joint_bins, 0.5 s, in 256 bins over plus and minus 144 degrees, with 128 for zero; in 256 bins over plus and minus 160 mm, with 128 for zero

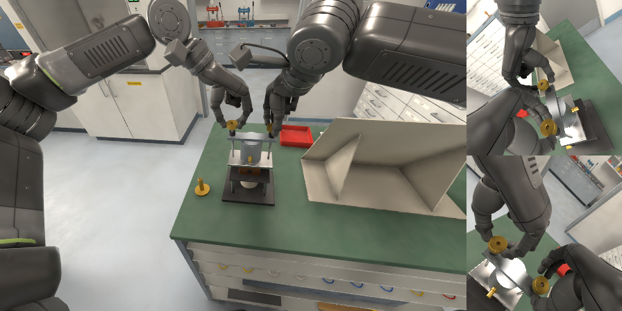R joints 120 15 -86 92 83 -80 61, 492 51 237, 0 0 -100, 94 34 0, 33, tips 16 23 125, 24 71 125, 6 70 125, -10 41 64, -22 40 58. L joints 120 48 -90 95 119 -72 -17, 474 151 242, 0 1 -100, -41 91 1, 21, tips 16 -29 124, 24 -65 126, 6 -63 124, -10 -43 56, -22 -42 51. Torso joints 247. Base. Head 18 37. Camera 118 28 463, 71 24 -66, 30 -95 -2

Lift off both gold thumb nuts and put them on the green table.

132 120 124 122 129 115 152 87 128 128 128 128 128 128 128 128 128 128 127 128 129 128 129 123 121 132 115 137 114 100 16 127 129 128 128 128 128 128 127 128 128 128 128 128 128 128 128 128 128 128 128 128
